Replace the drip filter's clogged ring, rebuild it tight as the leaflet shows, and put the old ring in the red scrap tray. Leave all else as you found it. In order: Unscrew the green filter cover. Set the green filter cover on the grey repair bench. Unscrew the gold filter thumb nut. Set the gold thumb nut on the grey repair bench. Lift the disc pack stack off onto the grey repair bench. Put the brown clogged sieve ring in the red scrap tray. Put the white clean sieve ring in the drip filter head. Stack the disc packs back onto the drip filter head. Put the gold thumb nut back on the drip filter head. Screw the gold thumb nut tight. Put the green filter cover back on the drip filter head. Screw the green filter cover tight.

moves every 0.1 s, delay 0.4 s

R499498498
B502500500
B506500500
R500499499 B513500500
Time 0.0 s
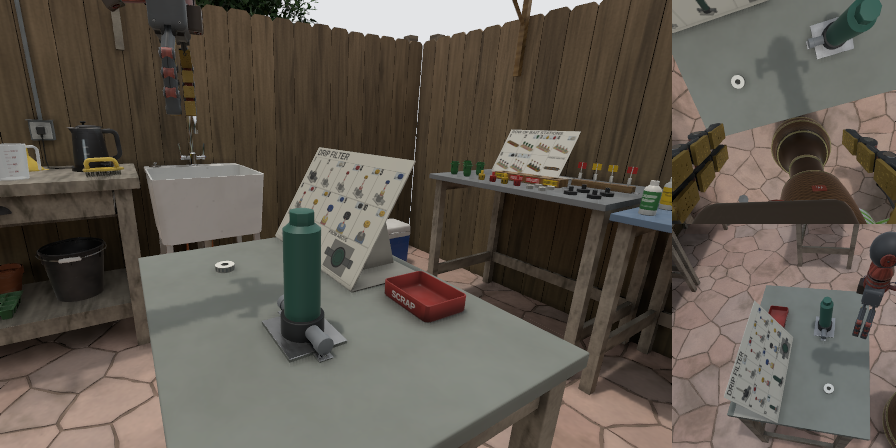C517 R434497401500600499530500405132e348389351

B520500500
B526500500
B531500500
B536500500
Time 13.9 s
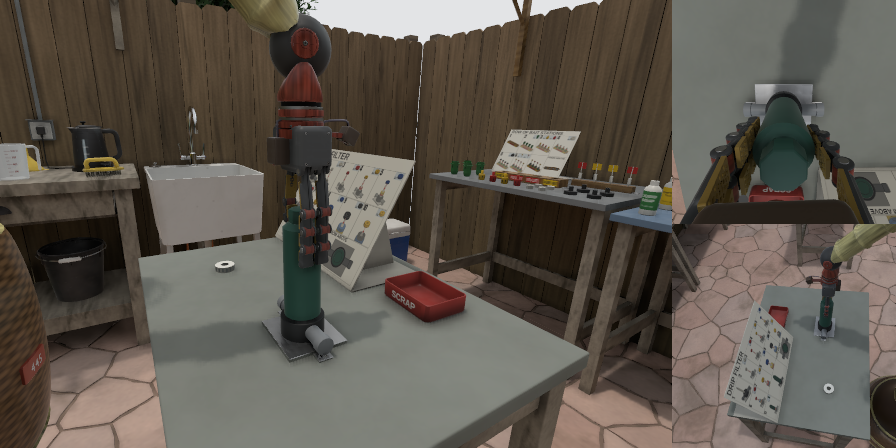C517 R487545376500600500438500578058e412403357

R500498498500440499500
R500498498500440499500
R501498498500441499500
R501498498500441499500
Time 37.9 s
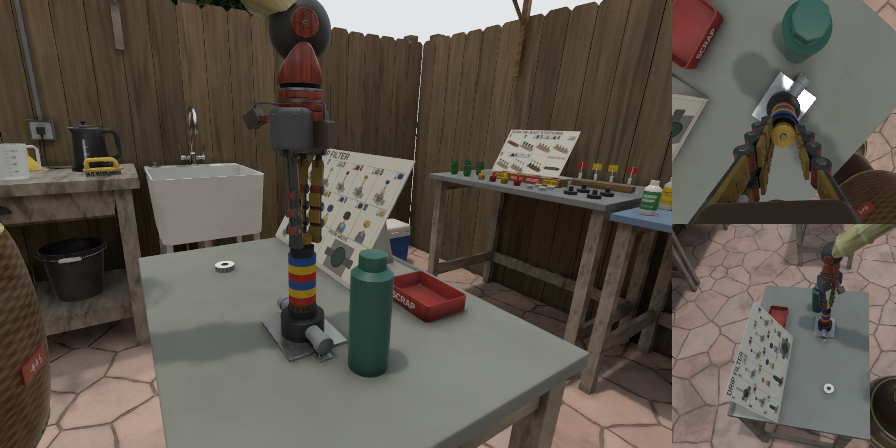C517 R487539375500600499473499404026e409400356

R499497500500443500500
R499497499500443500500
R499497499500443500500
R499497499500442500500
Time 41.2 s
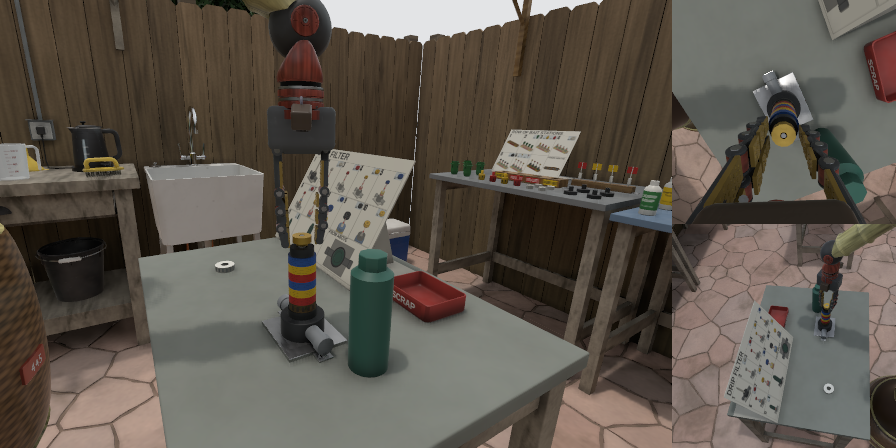C517 R487538376500600500600500504038e409400356

R499499499500559500500
R500498499500559499500
R499499499500559500500
R499498499501559500500
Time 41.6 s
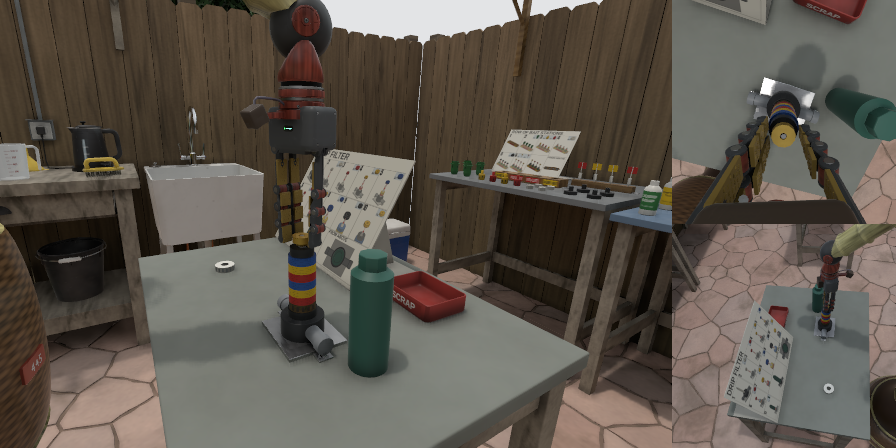C517 R488538376499600499570500429038e410400356

R499498499501560500500
R499498499500560499500
R499498499500559500500
R499498499500559500500
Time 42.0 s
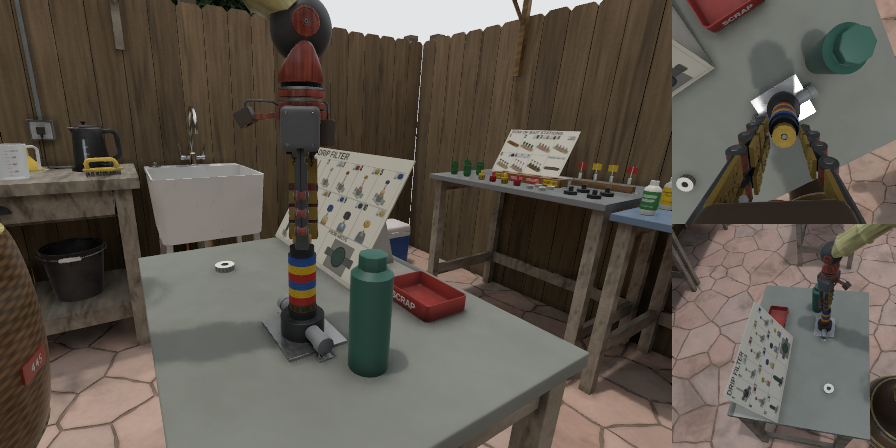C517 R488538376500600499495499400038e410400356

R499499499500559500500
R499499499500559500500
R499498499500559500500
R499498499500560499500
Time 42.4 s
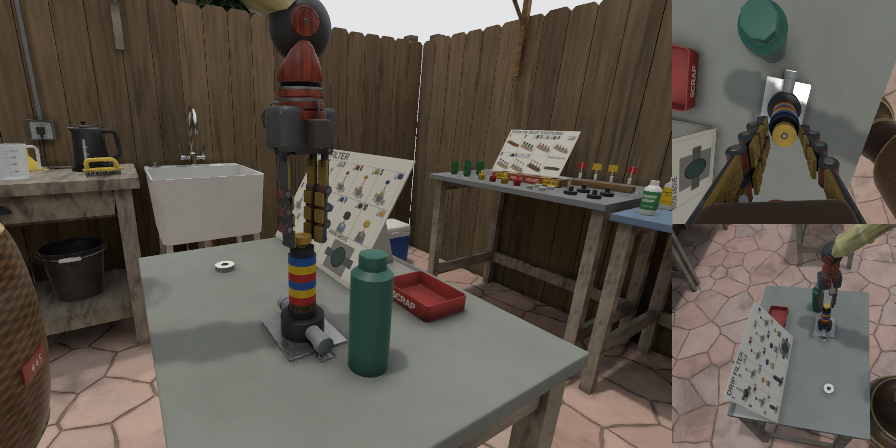C517 R487538376500600499422499437038e409400356

R499499499500560499500
R499499499500559500500
R499498499500555500500
R499498499500536500500
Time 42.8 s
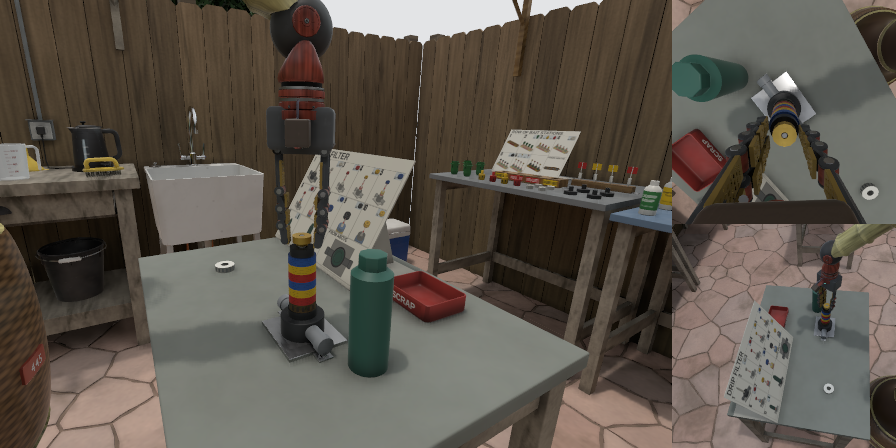C517 R488538376499600499401499515038e410400356

hold
R499499499
R500499499500500499500
hold
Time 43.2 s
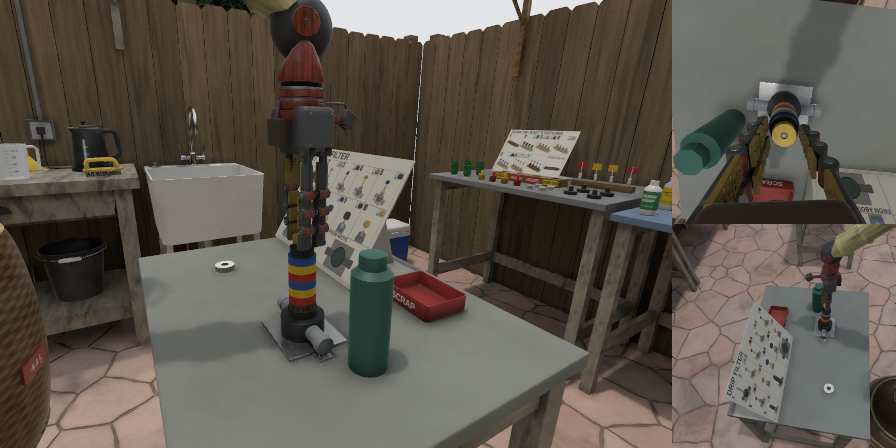C517 R487538376499600499450500587038e409400356

R499498499
Re508500501
hold
hold
